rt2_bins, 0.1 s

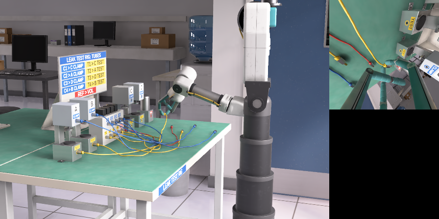R 461 -541 83, 45 -53 -72, 48 -54 69, 37, tips 0 53 154, 10 4 199, -11 3 199. Base. Camera -22 1854 562, 19 -96 -18, -98 -20 0

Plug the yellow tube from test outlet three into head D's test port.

0 133 123 127 127 129 142 223 128 128 128 128 128 128 128 128 128 128 128 128
